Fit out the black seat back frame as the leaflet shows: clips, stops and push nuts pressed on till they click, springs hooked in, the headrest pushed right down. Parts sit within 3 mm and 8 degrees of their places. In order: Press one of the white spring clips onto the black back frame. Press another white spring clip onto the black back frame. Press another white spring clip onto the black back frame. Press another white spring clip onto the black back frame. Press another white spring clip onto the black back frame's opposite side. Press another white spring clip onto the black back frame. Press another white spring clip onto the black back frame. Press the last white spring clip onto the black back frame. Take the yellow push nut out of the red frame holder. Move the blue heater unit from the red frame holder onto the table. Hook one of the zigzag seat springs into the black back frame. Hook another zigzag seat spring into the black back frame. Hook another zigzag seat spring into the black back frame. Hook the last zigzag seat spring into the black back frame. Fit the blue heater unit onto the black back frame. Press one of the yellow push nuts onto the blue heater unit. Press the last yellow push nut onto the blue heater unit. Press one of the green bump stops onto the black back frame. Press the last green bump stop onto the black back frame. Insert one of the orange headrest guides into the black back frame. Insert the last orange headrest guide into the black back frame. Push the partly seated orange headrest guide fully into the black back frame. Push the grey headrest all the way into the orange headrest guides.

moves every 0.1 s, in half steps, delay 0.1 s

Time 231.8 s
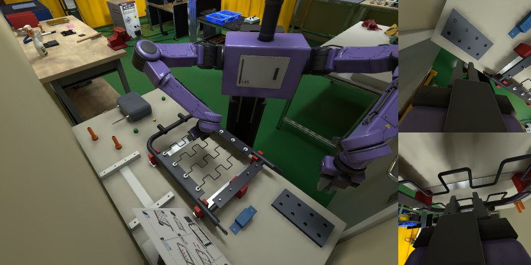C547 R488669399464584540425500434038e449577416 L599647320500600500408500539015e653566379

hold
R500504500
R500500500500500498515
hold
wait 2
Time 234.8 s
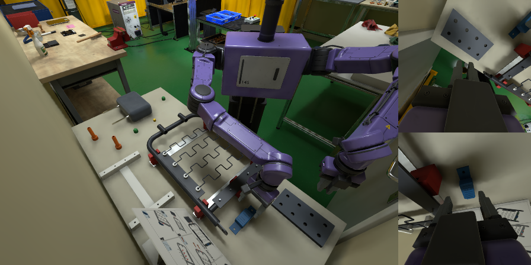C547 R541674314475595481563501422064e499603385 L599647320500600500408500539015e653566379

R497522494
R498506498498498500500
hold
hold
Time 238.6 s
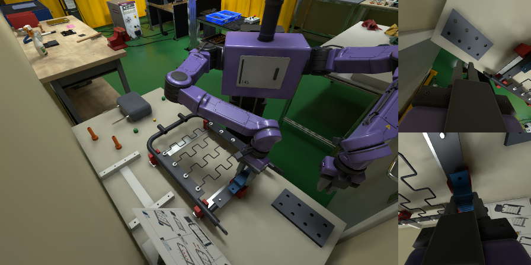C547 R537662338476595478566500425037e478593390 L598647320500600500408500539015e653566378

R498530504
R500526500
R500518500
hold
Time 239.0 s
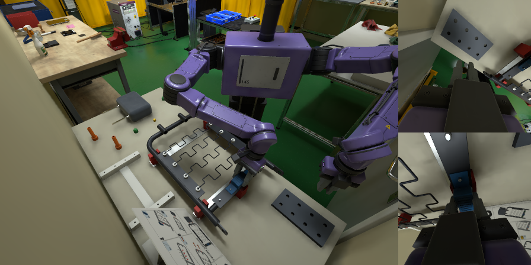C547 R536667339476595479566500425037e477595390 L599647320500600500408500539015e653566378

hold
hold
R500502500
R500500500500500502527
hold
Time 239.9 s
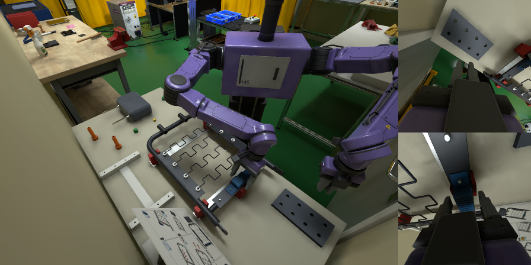C547 R536668339476595479566500425064e478596390 L599647320500600500408500539015e653566378

R505472507
R507452507
R508438505e500468502
R504438502e498470504
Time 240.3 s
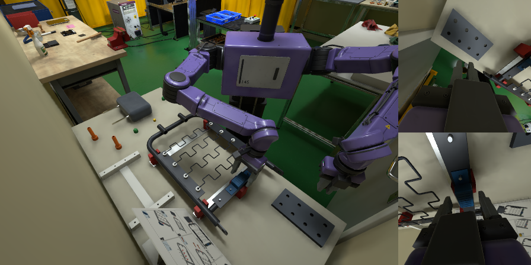C547 R537661340476595478566499425064e477592390 L599647320500600500408500539015e653566378

R500448500e500478502
R498468500
hold
hold
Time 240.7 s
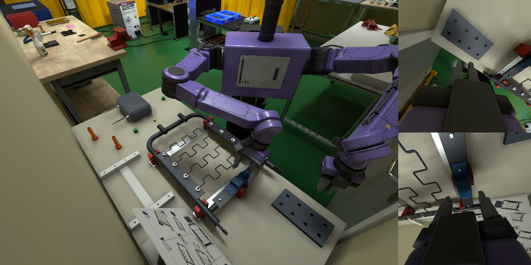C547 R537654340476595478566499425064e477589390 L598647320500600500408500539015e653566378

hold
B500500499
B500500493
B500500482
R498500502 B500500467
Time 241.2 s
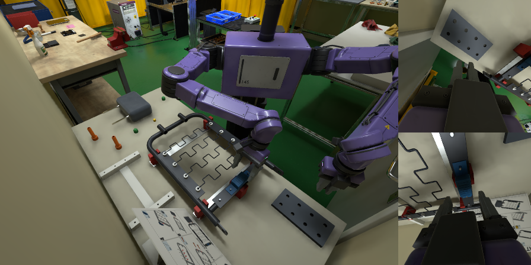C547 R536654340476595479565500424064e477588391 L597647319500600500408500540015e653566378

L496500500 B500500453
R494500501 L494498499 B500500441
B500500431
L496498502 B500500424
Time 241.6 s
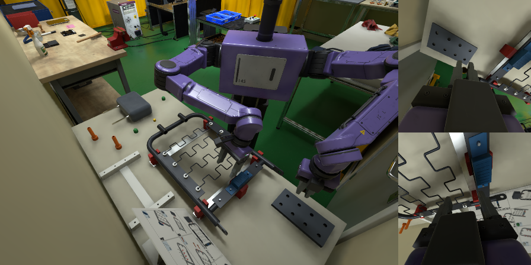C547 R519654346473595482555500416064e468588402 L577647317500600500415500552015e642566369

B500500420
R500500502 L498500502 B500500418
B500500418
B500500420
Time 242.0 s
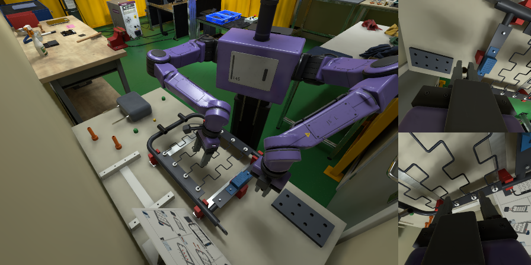C547 R490654362470595489532499405064e455588432 L539647320500600500430500572015e612566353

B500500426
B500500435
B500500445
L504500498 B499500457
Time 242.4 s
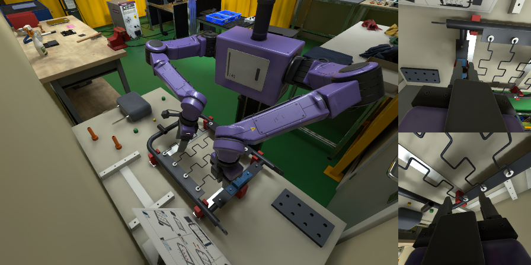C547 R474655377468595494516499401064e451588450 L515647327500600500444500583015e595566347

R502500498 B499500470
B500500486
R504498496 L506498499 B499500501
B496500518
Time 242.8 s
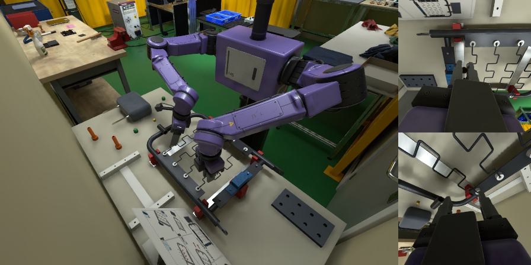C547 R468654384468595497508499400064e450589461 L505647331500600500450500587015e584566346

L504500498 B492500534
R506498499 L506498499 B488499550
B484499562
B482499571
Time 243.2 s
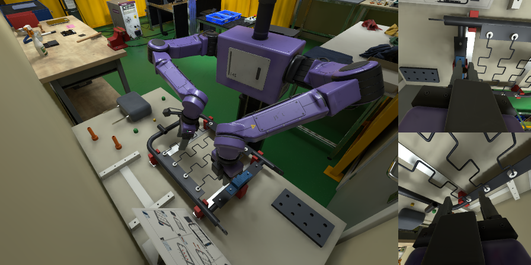C547 R479655376469595494519499402064e453588453 L522647328500600500441500581015e596566349

L504500500500498500500 B481499576
R500500500 B481498578
R500500500 B481499575
B483499568
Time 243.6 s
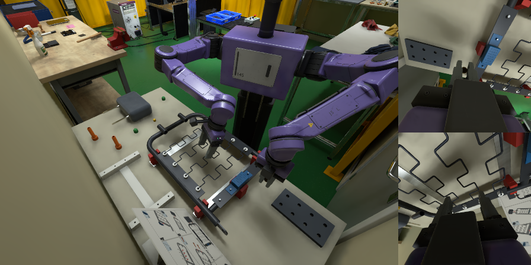C547 R505655365470595487539500408064e463588435 L557647327500600500425500566015e624566363

L500498502 B485499557
B489499546
R496500500 L496500500 B493500529
L494500499 B497500513
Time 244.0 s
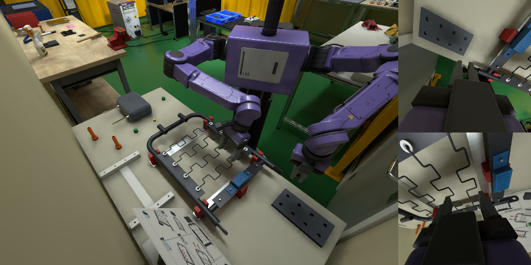C547 R525654361472595483552500415064e474588422 L582647331500600500416500554015e644566378

R494502499 L492502497500502498500
L494500499
hold
hold
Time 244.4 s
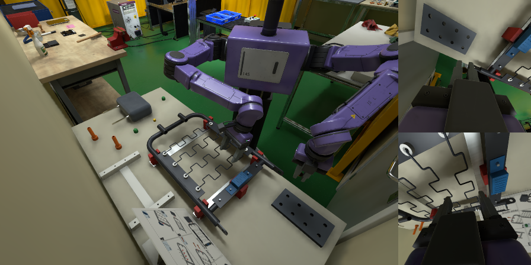C547 R526655361473595482553499415064e475588421 L583647331501600500416501554015e646566380

hold
hold
R498500500
L498500500
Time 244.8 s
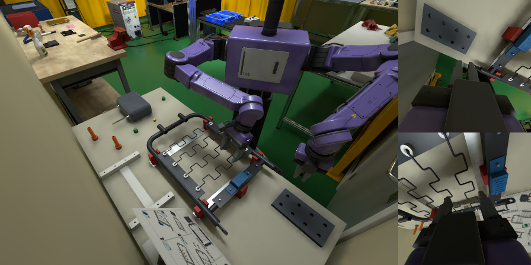C547 R526655361473595482553500415064e475588421 L583647331500600500416500554015e646566380

hold
hold
R491496511 L482500500498500502500
R477490526 L458502499496502504500
R454480549502502496500 L418504497487508509500
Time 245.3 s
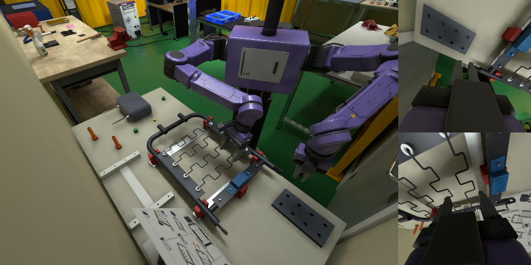C547 R525654362473595482553500415064e475588421 L582647331500600500416500554015e646566380

R436472570505502492500e427486562 L382508495476514516500e447504490
R420466588507504489500e408488587 L350508492465520524500e443508490
R411462601509504487500e402490606 L332512492458522532500e439514489
R406458608510504485500e404492624 L324514491456524537500e433516491
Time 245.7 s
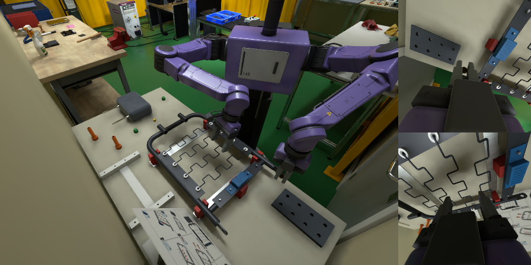C547 R515650373477596485552499415064e464586430 L564648330491599487420501560015e638566379

R403458612512504485500e411496637 L324520491455526539500e428522492
R401456612512504485500e422502646 L334526494459526540500e426526494
R401456612512504485500e437508652 L352536496464524536500e430532496
R402456610512504485500e451514658 L392542498473518529500
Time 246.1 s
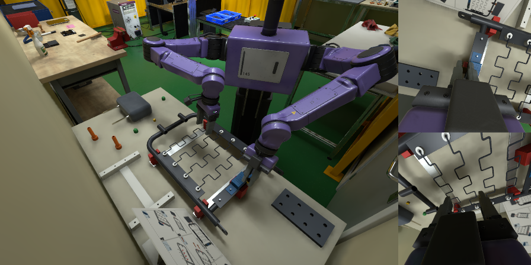C547 R499643391485598490550499414064e449585451 L536652329469590468429501570015e625570377

R404456610512504485500e464524661 L434542499484512520500
R404456610511504487500 L470528501
R408456611509504487500
R412460603509504487500 L498504500498500502500
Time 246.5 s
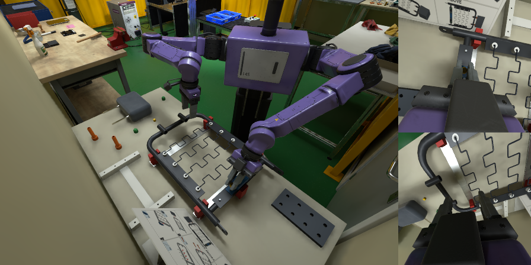C547 R483636408493600495548499413064e442588478 L524658328457582462433500575015e618575377

R422466592509504489500
R438474572507502491500
R454480549
R473488527504500498500
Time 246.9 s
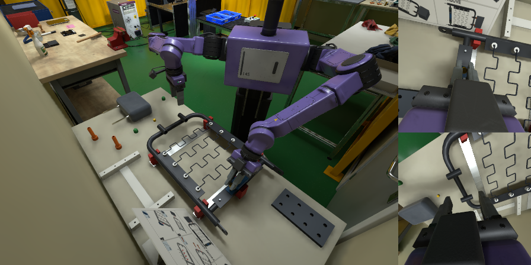C547 R471630423500600498547499412064e443595498 L524658329457582462433500575015e617575377

hold
hold
hold
hold
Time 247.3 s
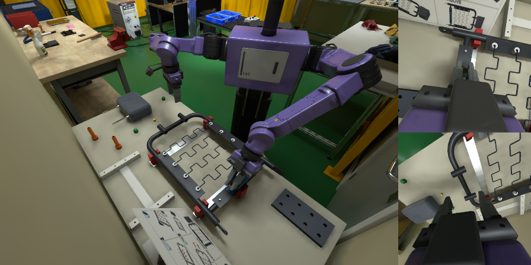C547 R469629425500600500547500412064e444597502 L524658328457582462433500575015e617575377

L500512500
L500526500
L502536500500502500500
L500536500
L500532502
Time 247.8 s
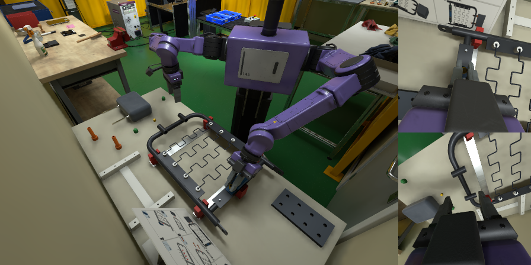C547 R469629425500600500547500412064e444597502 L524662328457582462434500575015e616577376

L500530500
L500526500
L496528496
hold
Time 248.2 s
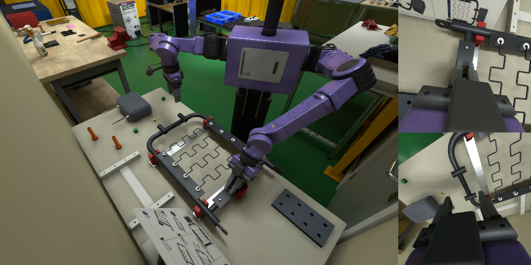C547 R469629425500600500547500412064e444597502 L524666329457582462434500575015e615579376

hold
hold
hold
L498510498
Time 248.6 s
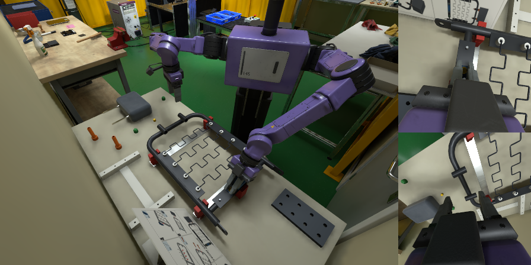C547 R469629426500600500547500412064e444597502 L524667329457582462434500575015e614579376

L500504500
L502500500
L502498500
hold
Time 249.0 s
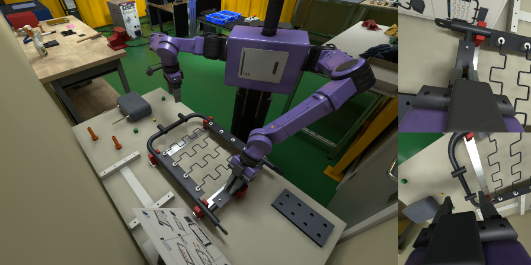C547 R469629425500600500547500412064e444597502 L524667329457582462434500575015e615578376

hold
hold
hold
R489512509500502500500
R476526518 L500500500500500500525
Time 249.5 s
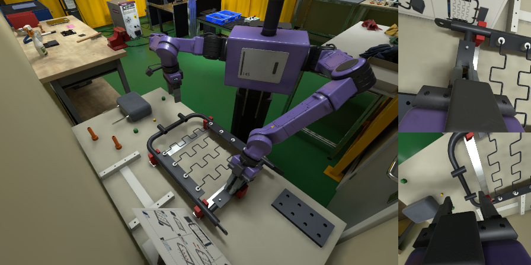C547 R468629425500600500547500412064e444597502 L524667329457582462434500575015e615578376

R452550533500504500500
R433570545500508500475
R416590555500512500500
R407602560500514500500e547544584
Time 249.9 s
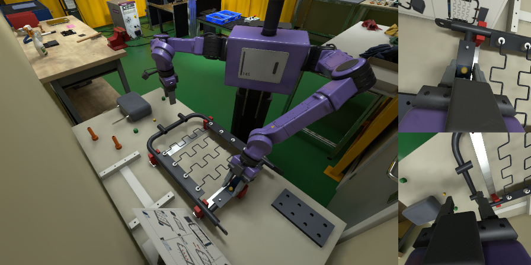C547 R461637430500600500544500410042e446601509 L524667329457582462434500575040e615578376

R403608564500514500500
R403612564500514502500 L502498502
R405616564500514502500 L509486507e512490499
R407620560500514502500 L519468514500500498500e526476501
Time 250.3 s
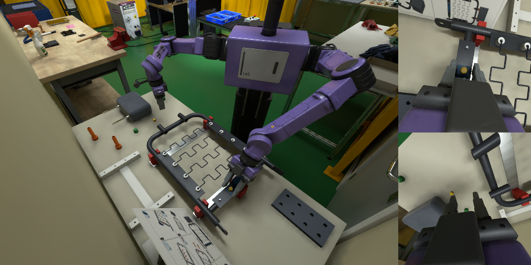C547 R445655440501600500537500407039e454608522 L524666329457582462434500575040e615578376

R418618553500514502500 L535442528502500496500
R433612543500512502500 L554424540507500495500
R454592531 L581410553511500489500
R474568517500504502500 L604406562514500485500e602424527
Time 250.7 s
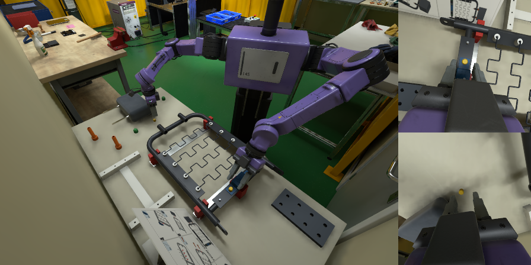C547 R432674449501600500530500405039e460614527 L530657333458583463434500575040e621572377

R489538507 L624410566516500482500e617434533
R496518502500502502500 L636420567518498480500e624446540
L646434564518498480500e628460544
L652444563520500478500e629472550
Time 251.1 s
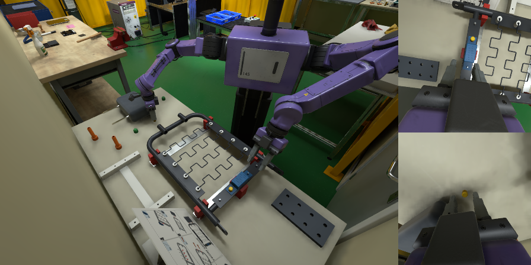C547 R430681450500600500529500404039e460616527 L550643343467589470433500575040e639560382

L656456561520500478500e631486556
L660462562520500478500e628500562
L662470560518498478500e627512568
L665472558518500478500e625526574
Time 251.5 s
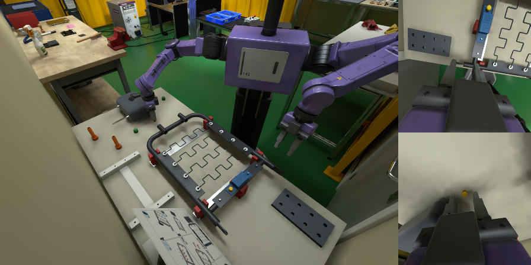C547 R429681450500600500528500404039e460616527 L575635353477595479433500574040e660557391

L665478556518500478500e622544578
L665482556520500480500e623582574
L665486556520498480500e617626567
L665488552520500478500e606662562
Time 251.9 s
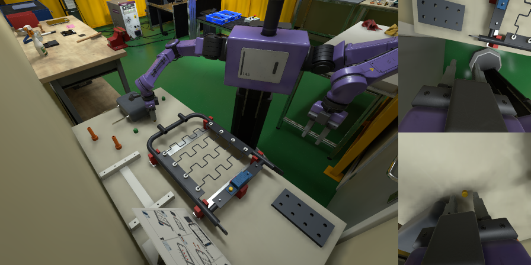C547 R429681450500600500528500404039e460616527 L602631362487598488433500574040e682564404

L658492547518500478500e582666561
L646494542516500480500
L615496533512498485500
L584496523507500489500e516574538
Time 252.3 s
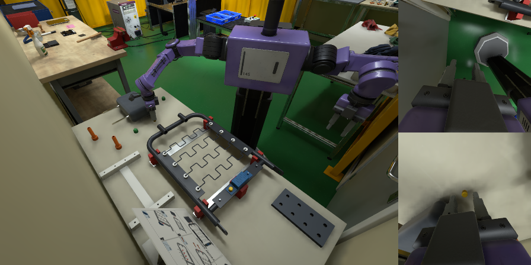C547 R430681450500600500528500404039e460616527 L627630370496600497433499574040e697591415

L547498513505500492500e510532523
R500500500 L523500507
hold
hold
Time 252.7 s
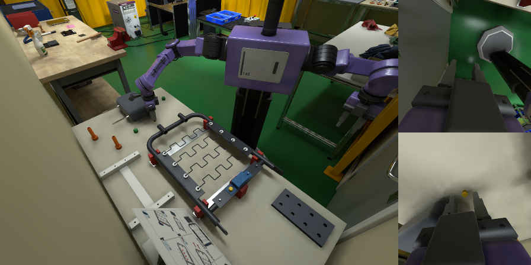C547 R430681450500600500528500404039e460616527 L635629372500600500433500574040e700601420

hold
R500510500
R502520500
R500530500500498500500e502510498
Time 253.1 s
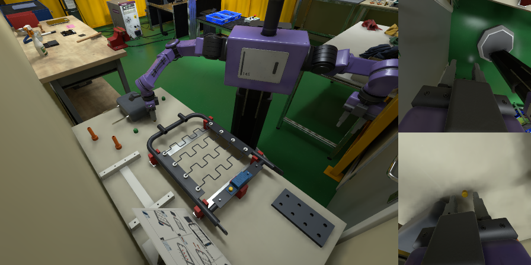C547 R430682450500600500528500404039e460616527 L636629373500600500432500574040e700600420

R500532500
R500530500
R500526500
R500518500
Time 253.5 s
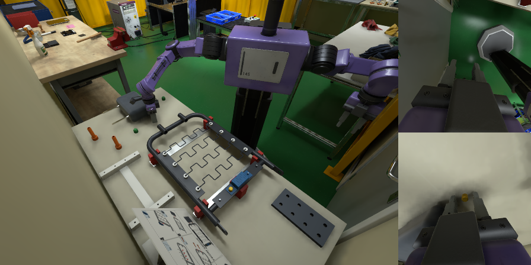C547 R430688450500600500529500404039e460617526 L635629373500600500432500574040e700600420

R500508500498500500461
hold
hold
R500500500
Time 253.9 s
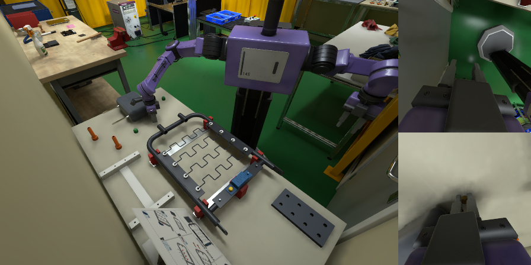C547 R430689450500600500529500404015e460618527 L635629373500600500432500574040e700600420

R500498500
R500482498
R505460494
R522432480500498500500
R546412461502494500500e483480488
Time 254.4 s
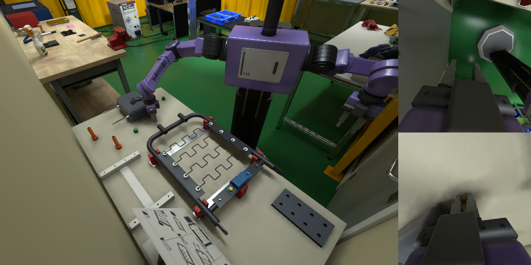C547 R430686450500600499529499404015e461617527 L635629373500600500432500574040e700600420

R573406436502490500500
R594412416502488500500
R609426401500488500500
R618436396500488498500
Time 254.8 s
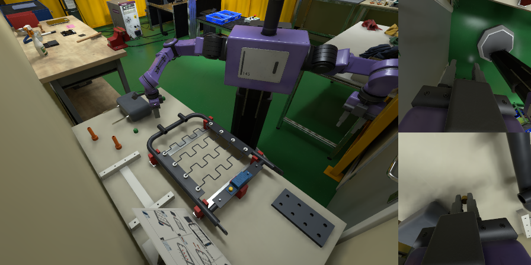C547 R439672441499600500533500406015e457613523 L636629373500600500432500574040e700600420

R622446393500488498500
R624452393500486498500
R624460391500486498500
R627464389498486498500
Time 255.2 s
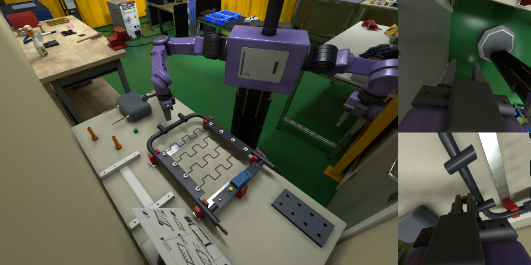C547 R458662424499600500540501408015e446603507 L635629373500600500432500574040e700600420

R627468389498486498500
R627470389498488498500
R627474389498488498500
R629476387498488498500e540436331
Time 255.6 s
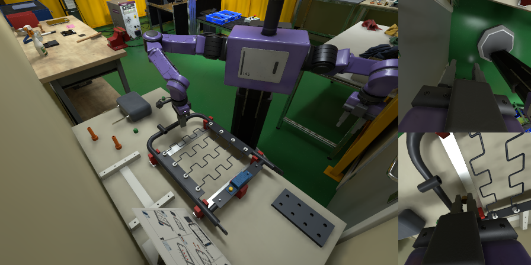C547 R479657407499600501547501412015e441588480 L635629373500600500432500574040e700600420

R629478387498486498500e558450335
R629480385498486500500e571462343
R629484385498486500500e584472352
R629488385498488498500e595482361
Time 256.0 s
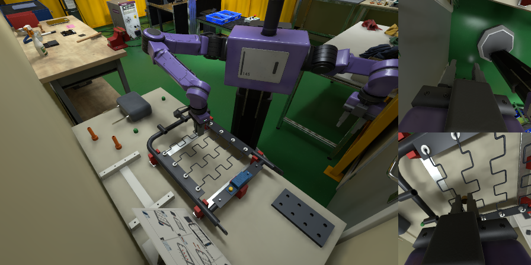C547 R499653388499600501553501415015e450578453 L635629372500600500432500574040e700600420

R631492385498488498500e604494372
R631496385498488498500e613506382
R629504385496486500500e622518391
R627510387496486500500e627530403
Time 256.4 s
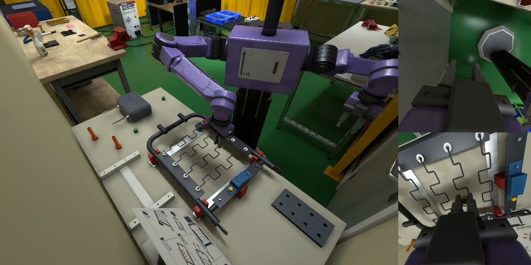C547 R520652370500600501559501419015e466576430 L636629372500600500432500574040e700600420

R618522394496488498500
R604536409498490498500
R576544434498492498500
R547546459
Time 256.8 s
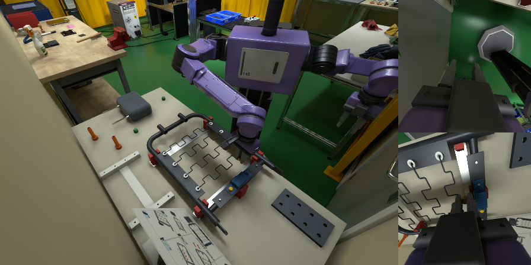C547 R539654353500600501565501424015e487582416 L636629372500600500432500574040e700600420

R520532480496498500500
hold
R500504496
hold
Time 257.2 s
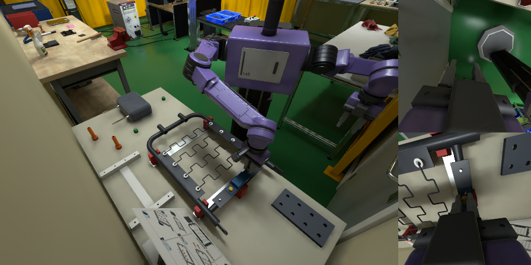C547 R545660348500600500566500425015e495586412 L635629372500600500432500574040e700600420

hold
hold
R500514500 L500500500
R500526498
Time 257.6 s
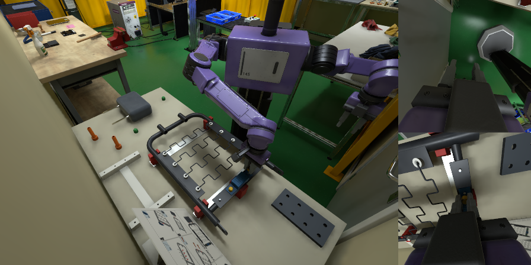C547 R546660347500600500566500425015e495587412 L636629372500600500432500574040e700600420

R500536498500498500500
R500536498
R500532500
R500530500e500522498
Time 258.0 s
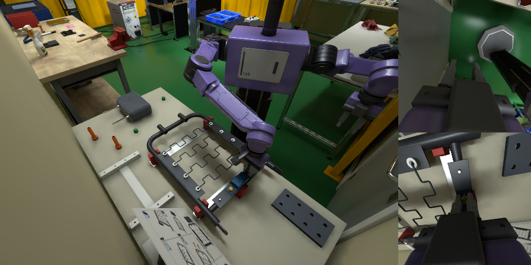C547 R546665347500600500567500426015e496589412 L636629372500600500432500574040e700600420

R500528502
R500528498
R500520498
hold
